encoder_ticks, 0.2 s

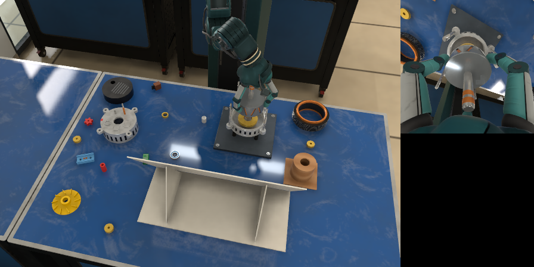R joints -39 17 114 38 -108 134, 335 294 158, 0 0 -100, 27 -96 0, 80, tips 0 -47 152, 43 25 152, -41 24 152. Torso joints 724. Base. Camera 1080 605 981, -52 -35 -78, -55 84 -1
1599,2245,3345,2483,816,3572,80,0,-47,152,43,25,152,-41,24,152,724,0,0,2048

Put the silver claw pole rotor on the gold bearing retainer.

1598,2244,3351,2483,813,3573,65,0,-7,136,-7,-4,125,7,-4,126,725,0,0,2048
